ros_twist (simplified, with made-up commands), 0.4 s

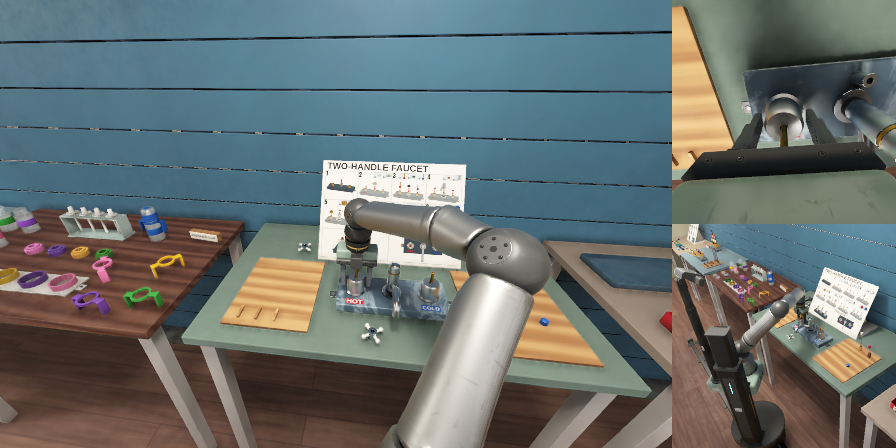R 440 -325 64, -1 0 -100, -71 -70 0, 61. Base. Camera 4 94 594, 68 -54 -49, -62 -79 0

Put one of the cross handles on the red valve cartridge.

twist: {linear: {x: 0.000, y: 0.000, z: 0.009}, angular: {x: 0.00, y: 0.00, z: 0.00}}
gripper: {position: 0.066}
cmd_vel: {linear: {x: 0.000, y: 0.000}, angular: {z: 0.000}}
